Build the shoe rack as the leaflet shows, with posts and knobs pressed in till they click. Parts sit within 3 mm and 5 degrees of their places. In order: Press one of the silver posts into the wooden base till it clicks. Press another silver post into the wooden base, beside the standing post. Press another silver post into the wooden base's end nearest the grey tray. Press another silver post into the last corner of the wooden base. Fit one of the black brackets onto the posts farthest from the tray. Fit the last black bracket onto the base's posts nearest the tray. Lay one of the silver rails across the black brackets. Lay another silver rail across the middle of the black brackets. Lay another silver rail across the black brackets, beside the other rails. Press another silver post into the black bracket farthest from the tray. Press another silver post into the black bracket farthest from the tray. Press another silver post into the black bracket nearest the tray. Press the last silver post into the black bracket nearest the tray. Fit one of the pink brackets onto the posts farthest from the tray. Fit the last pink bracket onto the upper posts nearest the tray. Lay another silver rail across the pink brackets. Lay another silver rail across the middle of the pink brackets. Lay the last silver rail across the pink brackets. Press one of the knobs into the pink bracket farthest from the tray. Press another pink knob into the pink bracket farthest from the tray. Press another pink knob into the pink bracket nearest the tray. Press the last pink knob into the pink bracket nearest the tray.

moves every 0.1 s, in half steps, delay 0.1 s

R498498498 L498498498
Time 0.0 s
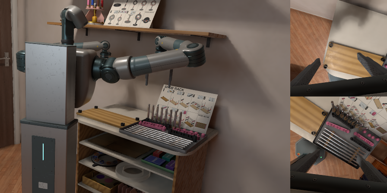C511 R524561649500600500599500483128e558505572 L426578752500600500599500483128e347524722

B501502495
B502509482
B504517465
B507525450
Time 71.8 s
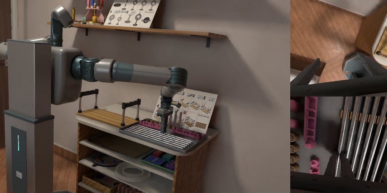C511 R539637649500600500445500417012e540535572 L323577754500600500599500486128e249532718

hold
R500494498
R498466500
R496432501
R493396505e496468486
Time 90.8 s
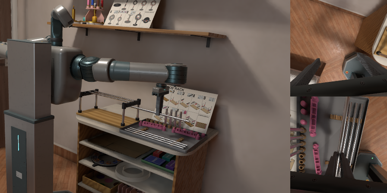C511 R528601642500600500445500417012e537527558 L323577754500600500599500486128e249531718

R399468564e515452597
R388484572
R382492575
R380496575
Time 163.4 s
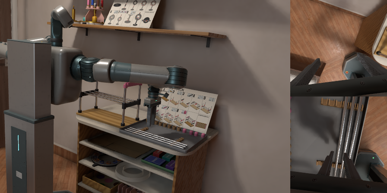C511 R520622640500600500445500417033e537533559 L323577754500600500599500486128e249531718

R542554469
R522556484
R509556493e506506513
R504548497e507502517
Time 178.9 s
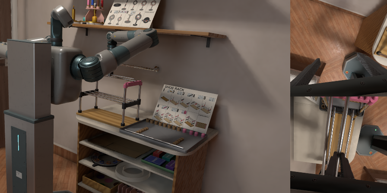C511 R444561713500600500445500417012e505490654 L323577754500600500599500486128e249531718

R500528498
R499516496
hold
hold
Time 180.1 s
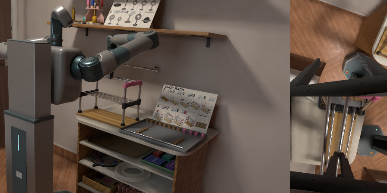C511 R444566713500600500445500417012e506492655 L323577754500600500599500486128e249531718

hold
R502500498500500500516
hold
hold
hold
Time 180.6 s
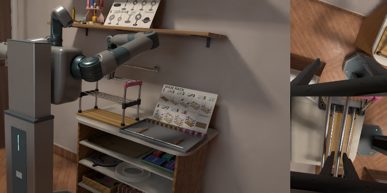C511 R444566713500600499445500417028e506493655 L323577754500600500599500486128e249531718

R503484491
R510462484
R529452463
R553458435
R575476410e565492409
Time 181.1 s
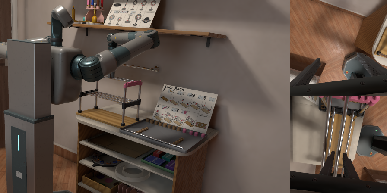C511 R445562711500600500445500417028e507490653 L323577754500600500599500486128e249531718

R589488395
R594496388500500500540
R596498386500500500540
R594498386500500500540e569524372
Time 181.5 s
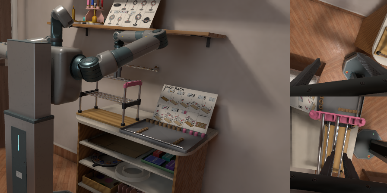C511 R459559696500600500445500417032e519490635 L323577754500600500599500486128e249531718

R596498386498500500526e563528367
R596504386e554534366
R594514388e550546365
R586538398e543556374
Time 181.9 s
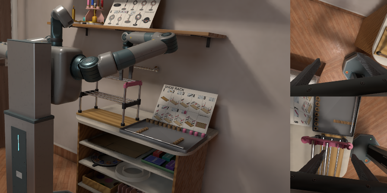C511 R474559677500600501445500416090e530495613 L323577754500600500599500486128e249531718

R573570412e536566393
R561600426e531576410
R553616435e525580423
R547624440e519580428
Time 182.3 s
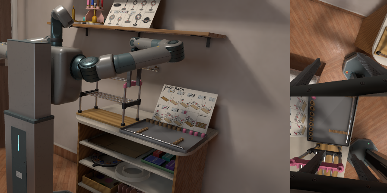C511 R487569662500600500445500417090e537505593 L323577754500600500599500486128e249531718

R548624442e515578427
R548624442e509578428
R548624442e505570424
R546624442
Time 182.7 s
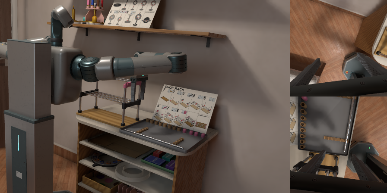C511 R495589653500600500445499417090e540518581 L323577754500600500599500486128e249531718

R546624442
R542612447
R534592456
R524560470
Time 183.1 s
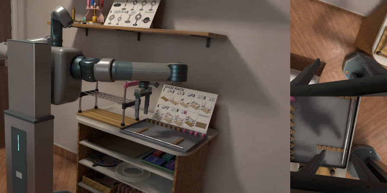C511 R503610644499600499445499417090e539529568 L323577754500600500599500486128e249532718

R511532482
hold
hold
hold
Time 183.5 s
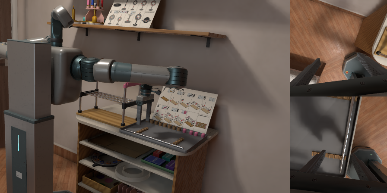C511 R506618640500600500445499417090e538533564 L323577754500600500599500486128e249532718

hold
hold
hold
R498498500
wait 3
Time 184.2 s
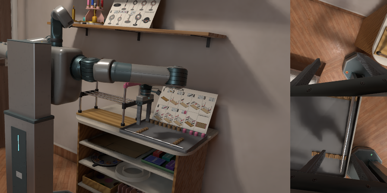C511 R506618640500600500445500417090e539533564 L323577754500600500599500486128e249532718

R519508477502500500460
R537518454502500500460
R560528428500500500460
R570534416500500500461
R567542421
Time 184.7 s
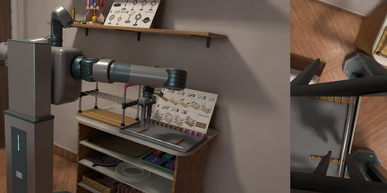C511 R511620635500600500445500417048e536534556 L323577754500600500599500486128e249532718

R555548435
R534554456
R518558475
R506556489
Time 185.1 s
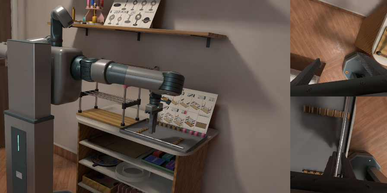C511 R520628624500600500445500417018e531537543 L323577754500600500599500486128e249532718

R501550496
R500532498
R500516498
hold
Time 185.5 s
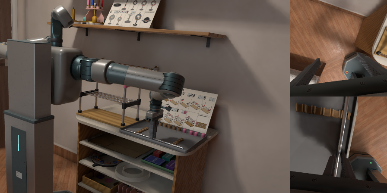C511 R521637622500600500445500416018e532538544 L323577754500600500599500486128e249532719

hold
hold
R500498500500500500482
hold
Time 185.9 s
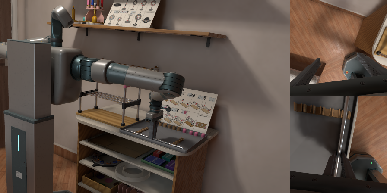C511 R521637622500600500445500417018e532538544 L323577754500600500599500486128e249532719

hold
hold
R498482498
R496452501
R493416505
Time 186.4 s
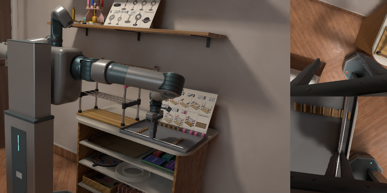C511 R521637622500600500445500417012e532538544 L323577754500600500599500486128e249532719

R486388512
R478370517
R475364520
R473362522
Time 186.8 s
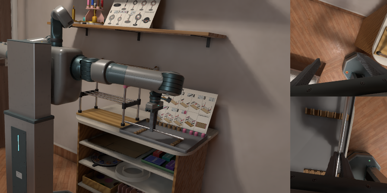C511 R520621624500600500445500417012e531537542 L323577754500600500599500486128e249532719

R473364522
R471364523e516464536 Le504500501
R471362523
R471362525
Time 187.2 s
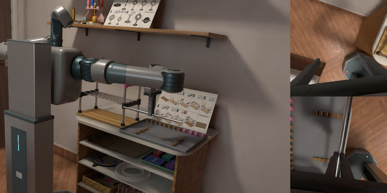C511 R515599628500600500445500417012e532533545 L323577754500600500599500486128e249532719

R471362525
R471364525e515444556
R468368527
R455386537
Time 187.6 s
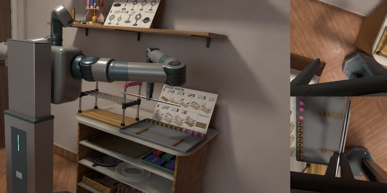C511 R511576633500600500445500417012e535526553 L323577754500600500599500486128e249532719

R436414556
R418450573
R406476585e506428629
R401490592e499430636
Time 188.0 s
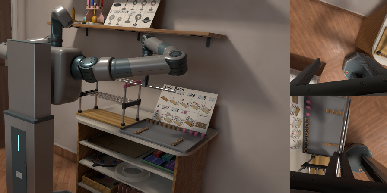C511 R502561641500600500445500417012e537514567 L323577754500600500599500486128e249532719

R397496593e491434639
R395498593e482440644
R395498593e474448648
R395500595e464450647
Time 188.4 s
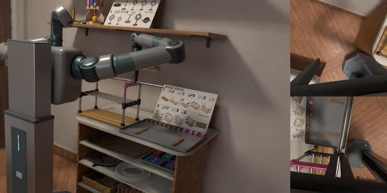C511 R485559656501600499445500417012e536502590 L323577754500600500599500486128e249532719

R395500597
R395500595
R397500595
R397500595e434470636
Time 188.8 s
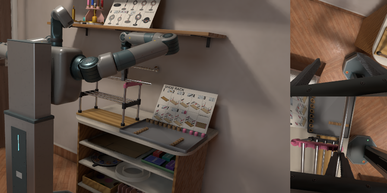C511 R468559673500600499445499417012e530494615 L323577754500600500599500486128e249532719

R397500595e425472631
R397500595e422476623
R399500592
R410500585
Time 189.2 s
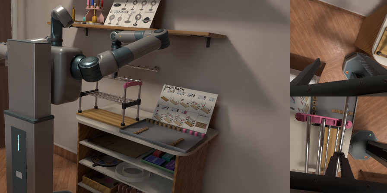C511 R451559689500600499445499417012e518489637 L323577754500600500599500486128e249532719

R427500568
R450500546
R473500522
R489506508
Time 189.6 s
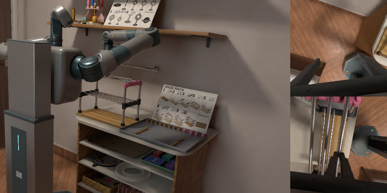C511 R438560701500600499445499417012e507488651 L323578755500600500599500486128e249532719

R498516500
R502528498
R501532496
R501528496
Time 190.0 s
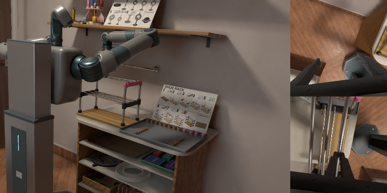C511 R437562703500600500445500417012e506489653 L323577754500600500599500486128e249532719

hold
hold
hold
R500500498
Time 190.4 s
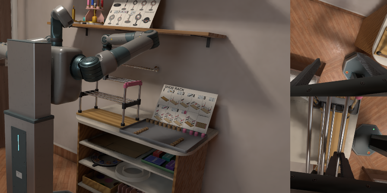C511 R437566702500600500445500417012e506491654 L323577754500600500599500486128e249532719

hold
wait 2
R502500498500500500516
hold
hold
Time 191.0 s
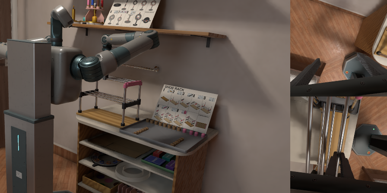C511 R437566703500600500445500417012e506492654 L323577754500600500599500486128e249532719

hold
R505484495
R515462494e503478481
R541452488502506500500
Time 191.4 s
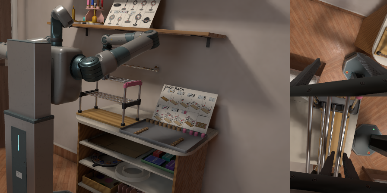C511 R437566703500600500445500417028e506492654 L323577754500600500599500486128e249532719

R576460478500512500500
R609474471500516500500
R629488468500520500500
R639496467500520500518
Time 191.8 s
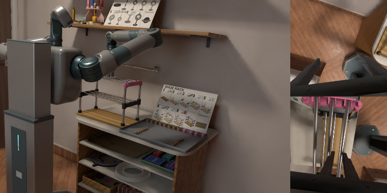C511 R447559700500600500441500419028e512489645 L323577754500600500599500486128e249532719

R638498465500522500500e565524407
R638498465500522498500e558524406
R638498465500522498500e551524409
R640500464500522498500e547528410
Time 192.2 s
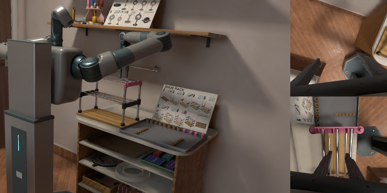C511 R469559695499600500431500427046e524493629 L323577754500600500599500486128e249532719

R641500466500522498500e542530415
R639508467500520498500e536532420
R635524467500520498500e533538426
R627546468500520500500e530546435
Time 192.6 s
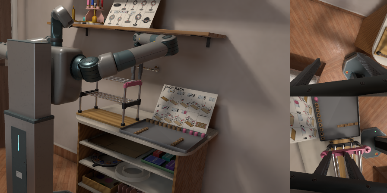C511 R492559690500600500423500436046e531498614 L323577754500600500599500486128e249532718

R619566470500522500500e528550443
R611582471500522500500
R607588471500522498500
R607592473500522498500
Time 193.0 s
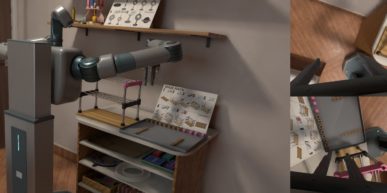C511 R513569685499600500416499446046e536506603 L323577754500600500599500486128e249532718

R607592473500522498500
R605592474502522498500
R605592472502522498500
R605592472502520498500e509542476
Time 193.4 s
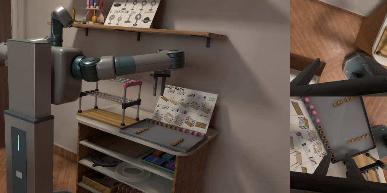C511 R530584681499600500410499457046e539515597 L323577754500600500599500486128e249532718

R605590474500520498500e506536485
R605590474500520498500
R605592474500522498500
R605592474502522498500
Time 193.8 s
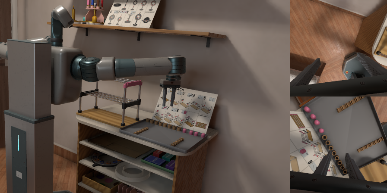C511 R548600677500600499405499468046e540522593 L323577754500600500599500486128e249532718

R605592474502522498500
R605590474502522498500
R603590474500522498500
R588584478500518498500
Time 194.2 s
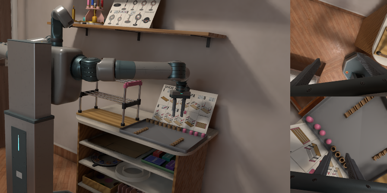C511 R565615673499600500402499480046e541529593 L323577754500600500599500486128e249532719

R560576485
R531556493502506498500
hold
R504510497
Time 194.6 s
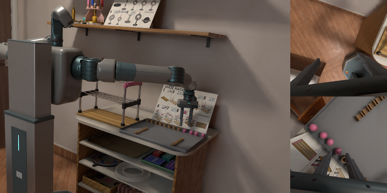C511 R577628670500600499401499488046e541536597 L323577754500600500599500486128e249532718

hold
hold
hold
R497514496500500500488e500502510
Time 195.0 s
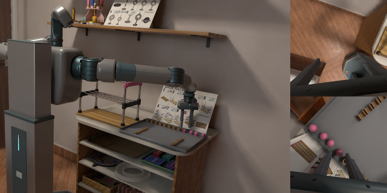C511 R578630670500600500401500489046e541537597 L323577754500600500599500486128e249532718

R495530495
R495540495
R495542497
R498530498
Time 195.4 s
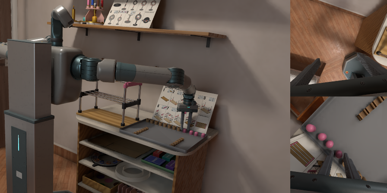C511 R577635669500600500401500489034e541538598 L323577754500600500599500486128e249532718

hold
hold
hold
R500498498500500500466
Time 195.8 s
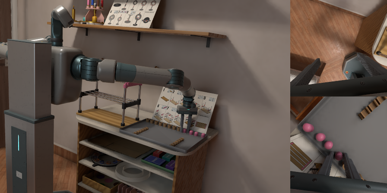C511 R577638670500600500401500489034e540540599 L323577754500600500599500486128e249532718

hold
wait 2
R498492498
R496464499
R490430502
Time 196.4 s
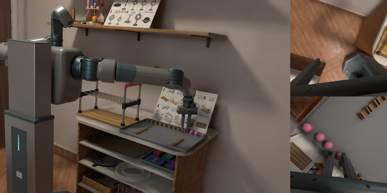C511 R577638670500600500401500489024e540540599 L323577754500600500599500486128e249532718

R472402514500504500500
R447390526500508500500
R425390538500510500500
R412396546500512502500e498450512
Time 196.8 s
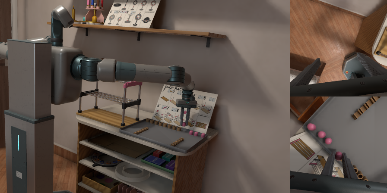C511 R575627671500600500401500490024e541534596 L323577754500600500599500486128e249532718

R406400549500512502500e495448523
R404402549500514502500
R402404547498514500500
R402402549500514500500
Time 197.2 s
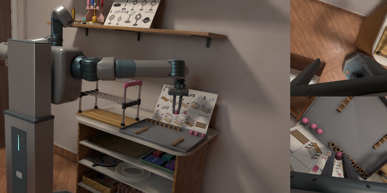C511 R559608680500600500400500498024e540525597 L323577754500600500599500486128e249532718

R402402549500514502500
R402402549500514502500
R402404549500514502500
R402402549500514500500e479444558
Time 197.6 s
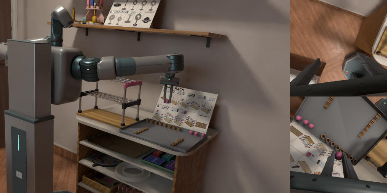C511 R543592688500600500400500506024e539518603 L323577754500600500599500486128e249532719

R404404549500514500500e475442561
R402402549500512500500e471440563
R402404549500512502500e468444566
R404406549500514502500
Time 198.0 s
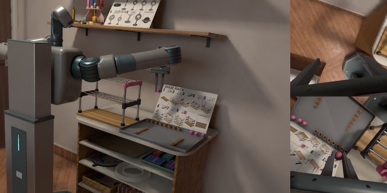C511 R527576697501600500401501514024e535508612 L323577754500600500599500486128e249532719

R412418544500512502500
R417434541500512500500
R423456538500510500500
R423476538500508500500
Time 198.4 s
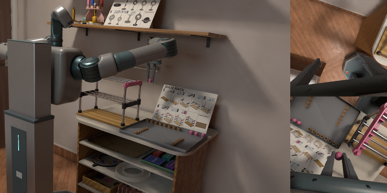C511 R512562705500600500402500521024e530500621 L323577754500600500599500486128e249532719

R410490546500510500500
R393494555500512502500e454478580
R380498563500512502500e443476590
R375498566500514502500
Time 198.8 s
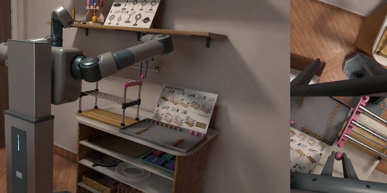C511 R497560713500600500404500527024e524496632 L323577754500600500599500486128e249532719

R373498566502514500500
R372498564502514500500
R372498564502514500500
R372500564500514502500
